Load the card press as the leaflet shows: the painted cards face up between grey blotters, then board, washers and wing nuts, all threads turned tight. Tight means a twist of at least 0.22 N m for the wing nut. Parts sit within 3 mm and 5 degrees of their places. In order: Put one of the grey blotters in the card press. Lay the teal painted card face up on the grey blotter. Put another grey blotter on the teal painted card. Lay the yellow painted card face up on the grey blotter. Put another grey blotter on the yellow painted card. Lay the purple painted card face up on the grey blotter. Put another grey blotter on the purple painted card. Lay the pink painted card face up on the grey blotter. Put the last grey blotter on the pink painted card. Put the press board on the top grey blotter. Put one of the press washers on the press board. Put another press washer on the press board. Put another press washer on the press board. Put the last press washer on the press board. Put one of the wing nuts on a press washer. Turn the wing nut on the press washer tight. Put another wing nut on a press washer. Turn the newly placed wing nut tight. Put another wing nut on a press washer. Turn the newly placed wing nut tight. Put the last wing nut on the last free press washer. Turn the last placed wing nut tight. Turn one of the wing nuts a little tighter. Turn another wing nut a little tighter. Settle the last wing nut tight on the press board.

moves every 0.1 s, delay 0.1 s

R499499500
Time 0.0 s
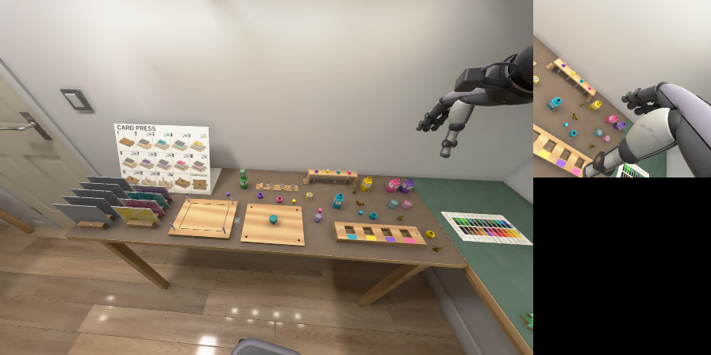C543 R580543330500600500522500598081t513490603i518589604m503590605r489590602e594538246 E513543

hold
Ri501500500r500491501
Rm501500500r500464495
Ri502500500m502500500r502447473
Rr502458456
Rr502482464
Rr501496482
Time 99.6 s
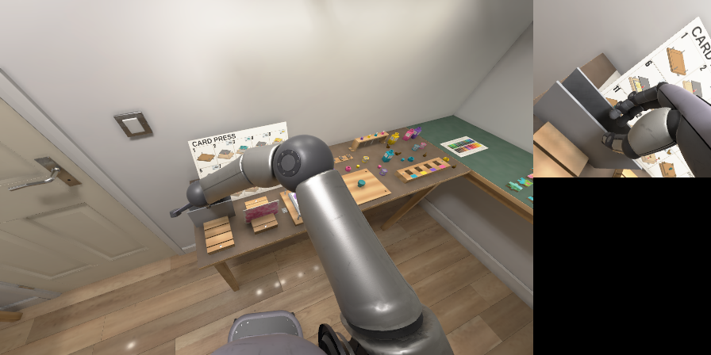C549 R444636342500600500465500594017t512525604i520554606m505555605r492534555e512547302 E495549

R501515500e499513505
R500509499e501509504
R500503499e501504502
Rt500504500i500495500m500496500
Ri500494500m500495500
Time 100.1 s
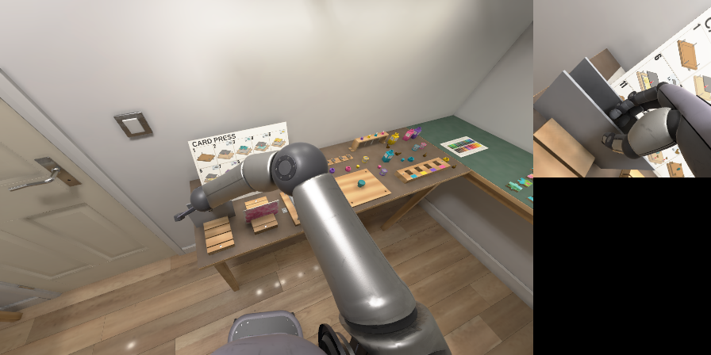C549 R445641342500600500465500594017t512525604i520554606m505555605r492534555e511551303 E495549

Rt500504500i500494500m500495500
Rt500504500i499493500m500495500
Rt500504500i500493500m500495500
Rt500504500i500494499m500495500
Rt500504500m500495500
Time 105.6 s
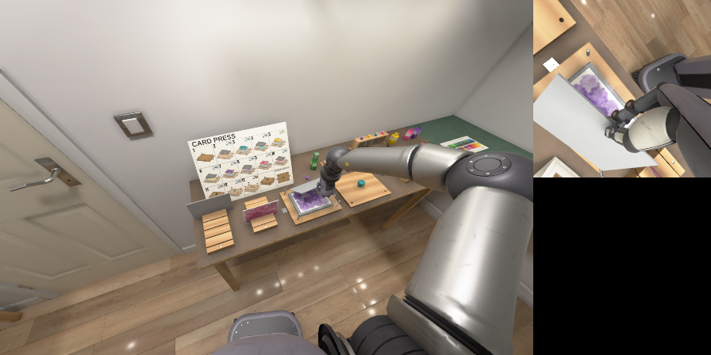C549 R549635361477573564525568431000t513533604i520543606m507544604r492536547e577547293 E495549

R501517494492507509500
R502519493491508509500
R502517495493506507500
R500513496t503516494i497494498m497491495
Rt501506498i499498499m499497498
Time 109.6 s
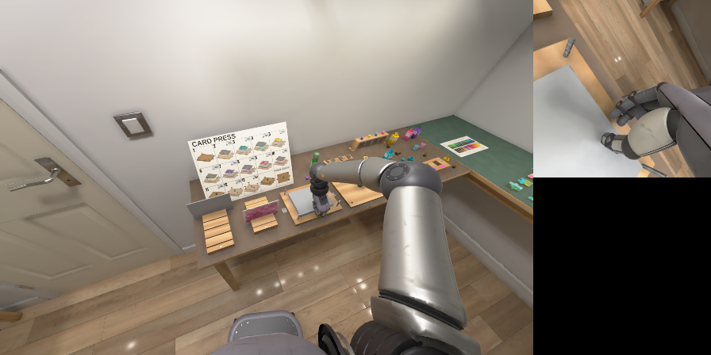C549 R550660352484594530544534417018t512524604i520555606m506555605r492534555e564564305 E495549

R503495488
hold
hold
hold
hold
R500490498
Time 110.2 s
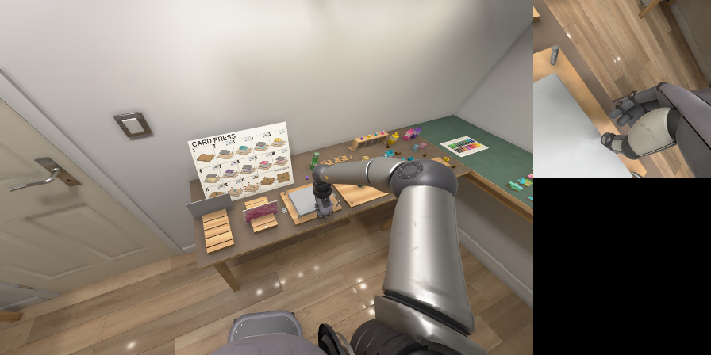C549 R551659349484594530544534417018t512524604i520555606m506555605r492534555e567561303 E495549

R500480496500499500500e503484495
R498466492500494499500
R493458490501487498500
R484461491502475496500
R476470494503463494500
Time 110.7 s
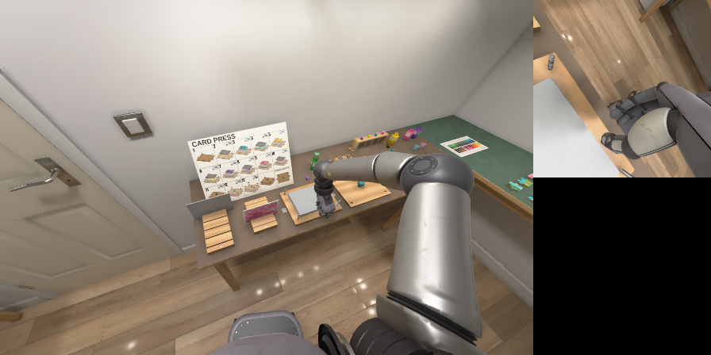C549 R551651347483594530548534419018t512524604i520555606m506555605r492534555e569555301 E495549

R469480496503454492500
R465485498503450492500
R464487498503449491500
R463487498503449492500
R463487498504448492500
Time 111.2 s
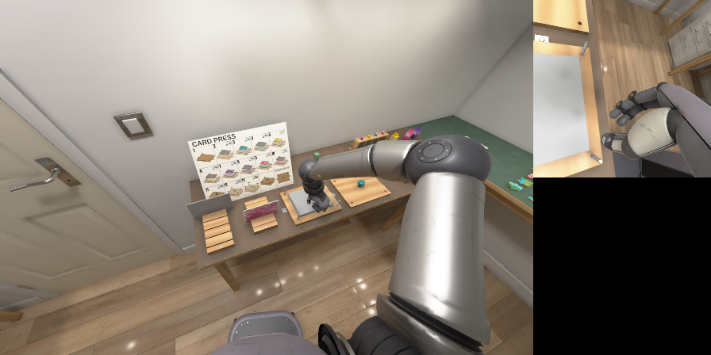C549 R540642345477595522587530460018t512524604i520555606m506555605r492534555e563545300 E495549

R463487498504448492500
R463488499504448492500
R463489499504449491500
R462489499504449491500
R462490499503449491500
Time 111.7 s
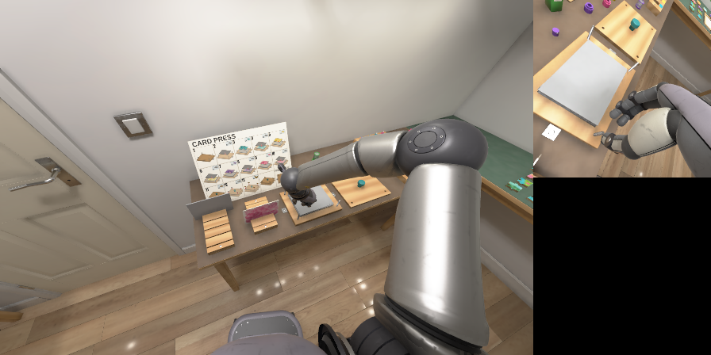C549 R526638345476597511594520527018t512524604i520555606m506555605r492534555e556539300 E495549

R462490499503449492500
R462491499503448492500
R461491500504448492500
R461491500504448492500
R461491500504449492500
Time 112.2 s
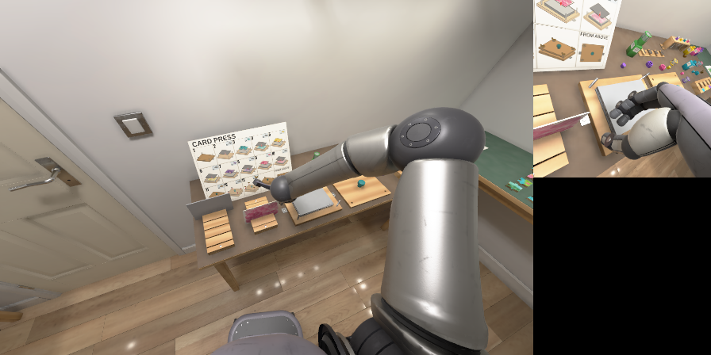C549 R512634345484599501556508582018t512524604i520555606m506555605r492534555e550534299 E495549

R461492499503449492500
R463492499503450492500
R465493499503453493500
R471499499503461494500
R477506499503470496500
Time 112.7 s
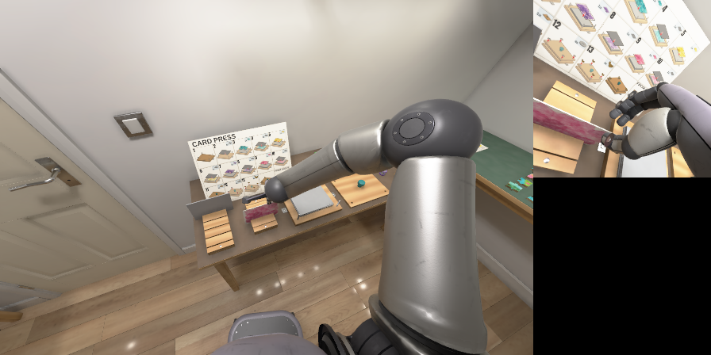C549 R498632345496600498492501600018t512524604i520555606m506555605r492534555e546531298 E495549

R486514499502481497500
R493519499
R497515500
hold
hold
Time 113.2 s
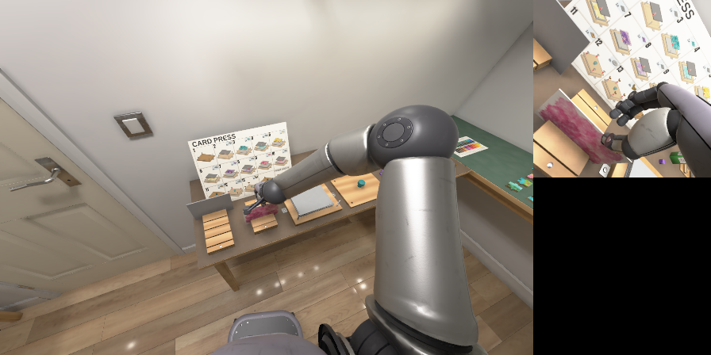C549 R492636344500600500465500594018t512524604i520555606m506555605r492534555e544535300 E495549

hold
hold
R499508500
R499516502
R499522502
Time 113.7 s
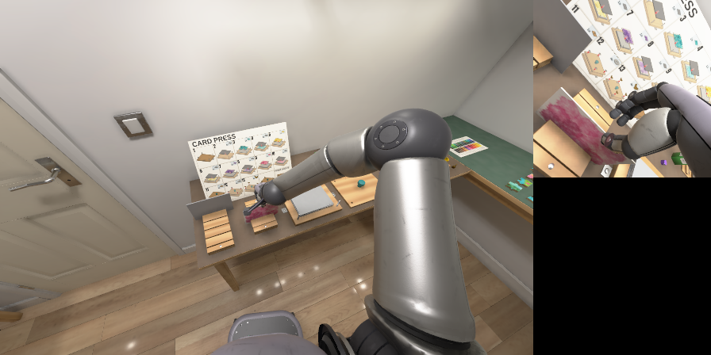C549 R492638345500600500465500594018t512524604i520555606m506555605r492534555e544536301 E495549

R499523501
R499516500
hold
hold
Rt500504500i500495500m500497500
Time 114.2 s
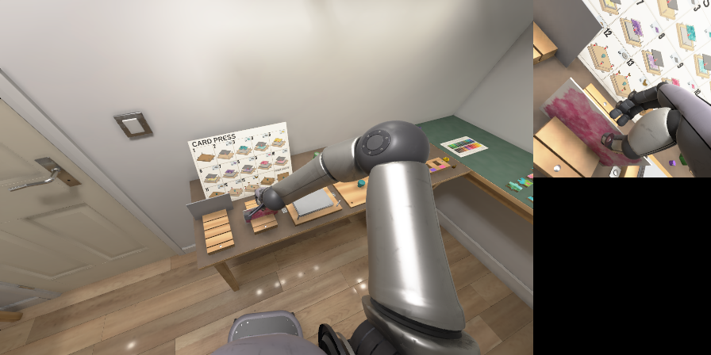C549 R492645345500600500465500594018t512524604i520555606m506555605r492534555e544543304 E495549

R500500499i500494500m500496500
Rt500504500i500494499m500496500
Rt500504500i500494499m500496500
Rt500504500i500495500m500496500
Rt500504500m500496500
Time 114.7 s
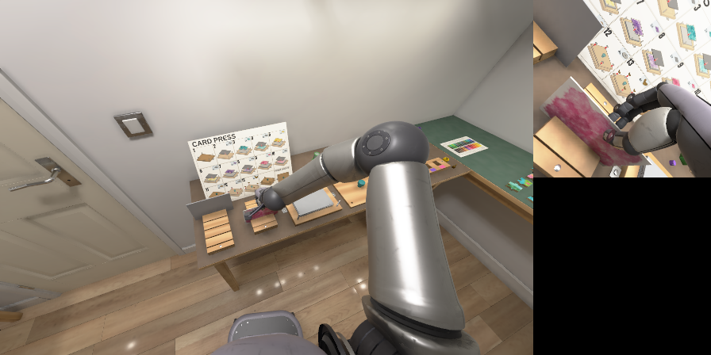C549 R492645345500600500465500594007t513529604i520547605m506550605r492534555e544543305 E495549

Rt500504500i499495500m500495500
Rt500504500m500495500
Rt500502500i500499500m499495500
Rt501508497i499496498m499498498
Rt502516493i498492496m499495496r500500498
Rt503522490i497489495m499492495
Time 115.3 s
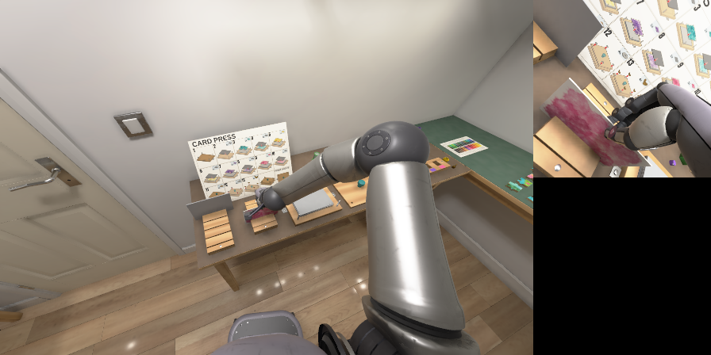C549 R492645345500600500465500594000t513532605i520543606m505544605r492534555e544543305 E495549

Rr500500497
Rt502520491i496489495
Rr500500498
Rr500500498
hold
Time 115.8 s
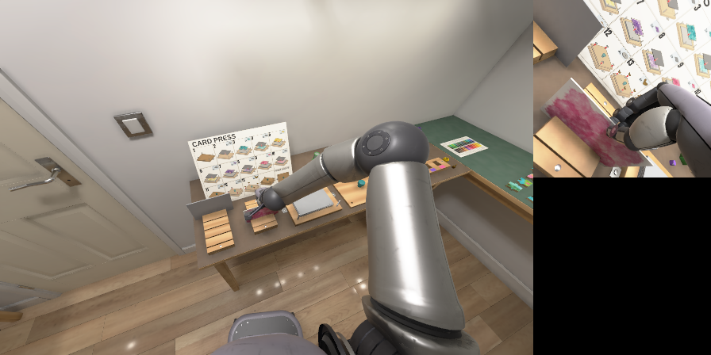C549 R492645345500600500465500594000t512535604i518543605m504544604r492534551e544543305 E495549

Ri499488495r500500498
hold
R499498500r500501498
R499490500
R499479500e500484491
R499462499r500501499e498468482
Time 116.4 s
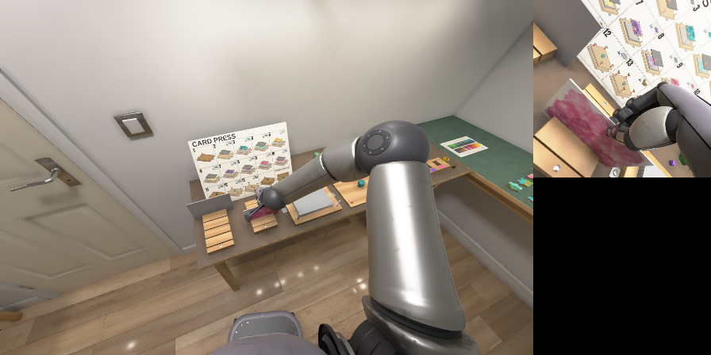C549 R492644345500600500465500594000t512534604i518543605m504543604r492535548e544542304 E495549

R499446499e493454471
R500433499499502500500e486443459
R503429500499505502500e479441451
R512441501497517506500e488454457
R521459503496530511500e501471469
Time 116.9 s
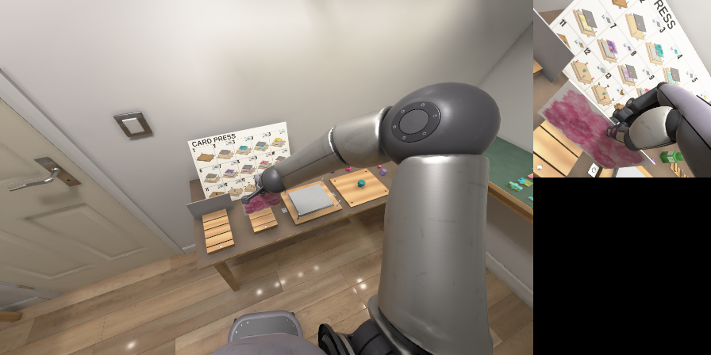C549 R493622345499600499468500595000t512534604i518543605m504544604r492535548e541526293 E495549

R530482503494541515500
R536498504494547517500
R538508504493549518500
R538511503493550518500
R537512503493551518500
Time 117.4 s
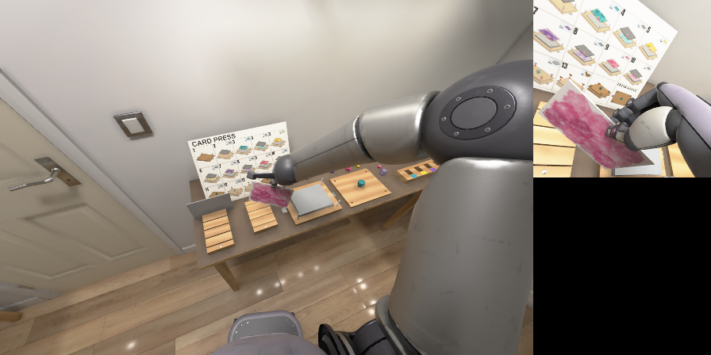C549 R504616347478597498521507597000t512534604i518543605m504544604r492536548e545519286 E495549

R537512503494551518500t502520491r500501499
R537513503494551518500
R536513504494551518500
R535513505493551518500
R534512506493550518500
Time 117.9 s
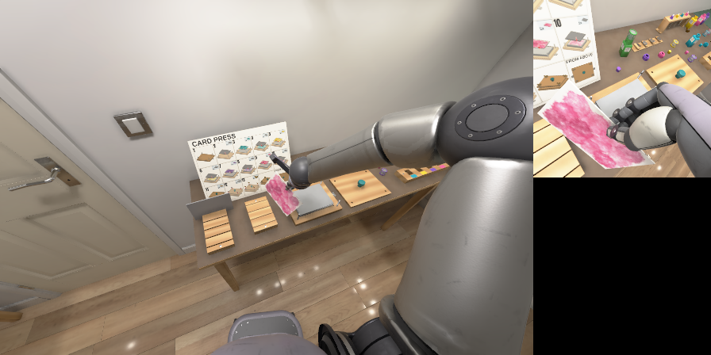C549 R518621349457589512574527562000t511534604i518543605m504544604r492536547e552522288 E495549

R533512507493550518500
R532512509493550518500
R531512510493551517500
R530512511493551517500
R530512512493551517500
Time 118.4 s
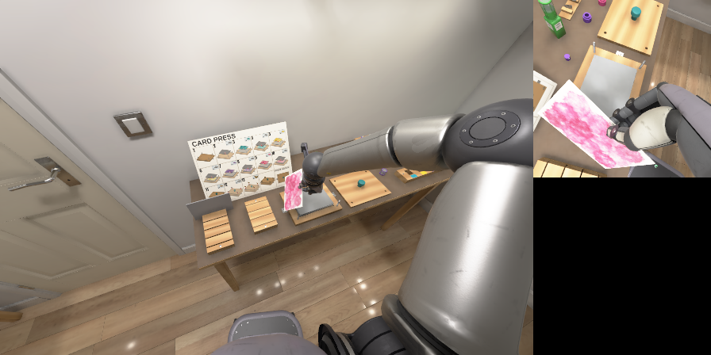C549 R531626354452580536586551501000t511535604i518543605m504544604r492536547e560528291 E495549

R530512512494550518500
R529512513494550518500e517519506
R528511512494549518500e516520506
R526512512494546516500e513519506
R522513510495540514500e512519505
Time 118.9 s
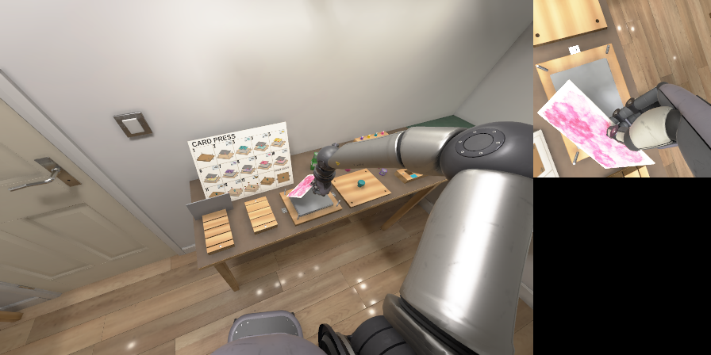C549 R543631359466574558552566446000t511535604i518543605m504544604r492536547e567536293 E495549

R515516507496528510500e507518506
R508519503498516506500e503515507
R503516501
Rt501519491
hold
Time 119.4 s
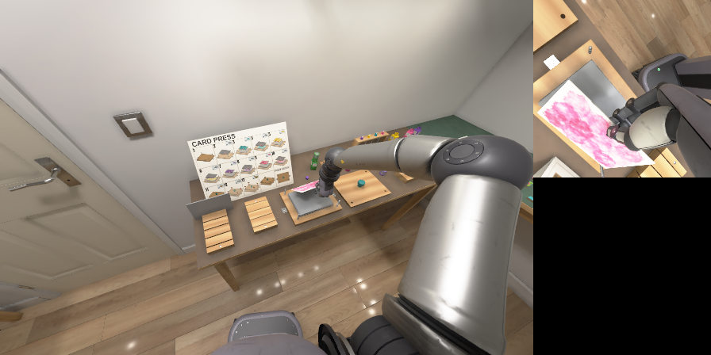C549 R548637362476574563525568431000t511535604i518543605m504544604r492536547e570543295 E495549

hold
hold
R500506498500502500500
R500513497499503500500
R500518496499504500500
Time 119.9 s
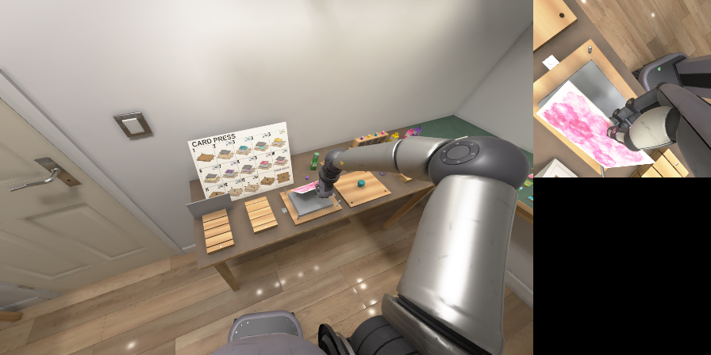C549 R548639362477574564525568431000t511535604i518543605m504544604r492536547e570543296 E495549

R500518496499504500500
R500515497
R500511498t501515494i499491496m500494497
Rt500505498i500497499m500498499
R499503499t500499500i500501500m500501500
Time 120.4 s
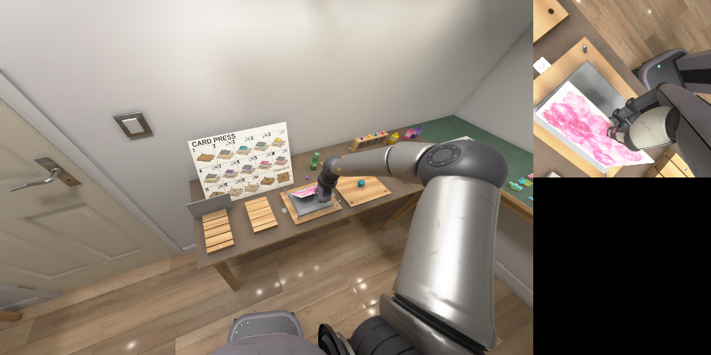C549 R549645361479574564522567429000t511534604i519543605m504544605r492536547e569546298 E495549

Rt500498500i500502500m500502500
Rt500497500i499504500m500503500
Rt500496500i499504500m500504500
Rt501493500i500510500m500507500r500499504
Ri501508500m501507500r500497505
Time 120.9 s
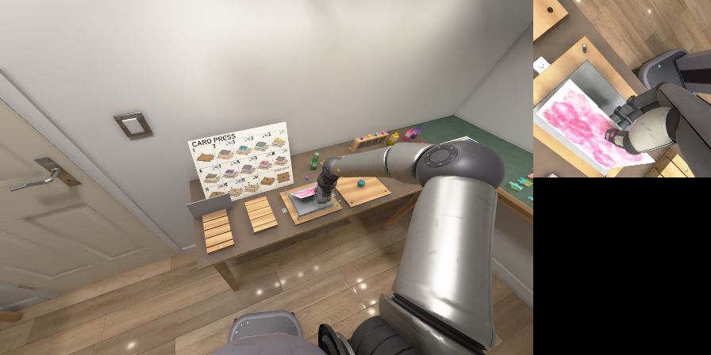C549 R549646361479574564522567429006t511530604i518548605m504548605r492536547e568547299 E495549

Rr500498506
Rt501498500r500499505
R500499499501500501500
R500498497505499502500r500500502
R501498495508498503500
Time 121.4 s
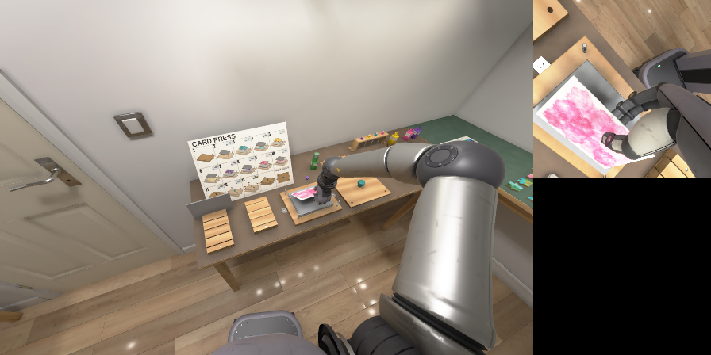C549 R549646361479574564521567429017t512525604i519555605m505554605r492534554e569547298 E495549

R501500494508497502500
R501504492505497501500
R502510491502497499500
R502516490499497498500
R502521490494498497500
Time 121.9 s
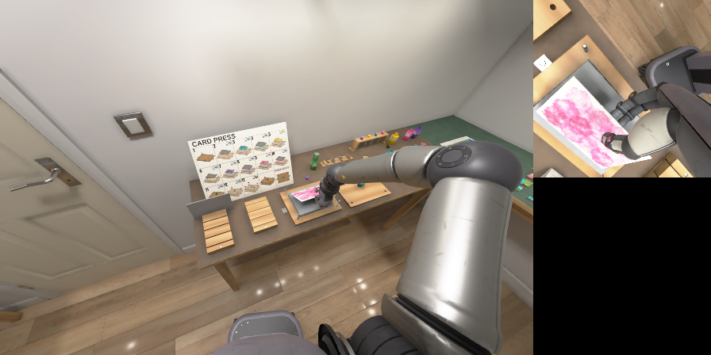C549 R549647359475569569523573435017t512524604i519555605m505554605r492534555e571546297 E495549

R502523491490499496500
R501522494484500494500
R501520497480500492500
R499517499477500491500
R498513500477500492500
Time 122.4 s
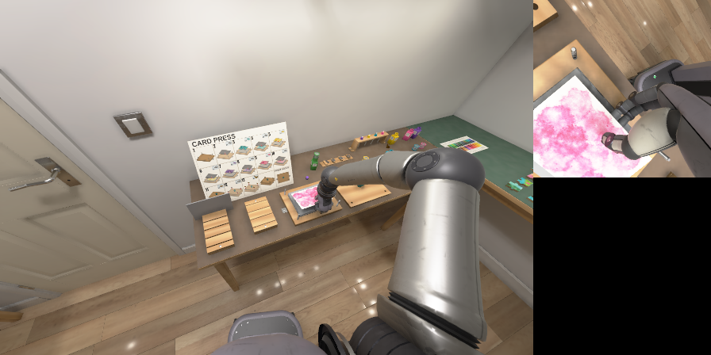C549 R551656356480581555528559424017t512524604i519555605m505554605r492534555e568552301 E495549

R498508499481500493500
R499503496485500495500
R501499492
R503497488
R504496486
